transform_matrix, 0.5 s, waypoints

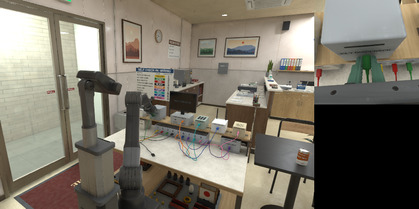R 718 276 185, 64 1 -76, 2 -100 0, 15. Base. Camera -555 -517 656, 83 50 -24, 51 -86 2
matrix: 0.765 0.019 0.644 0.718 0.014 -1.000 0.012 0.276 0.644 0.000 -0.765 0.185; gripper: 0.015
base: 0.000 0.000 0.000

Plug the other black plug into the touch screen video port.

matrix: 0.768 0.017 0.641 0.714 0.013 -1.000 0.011 0.276 0.641 0.000 -0.768 0.187; gripper: 0.031
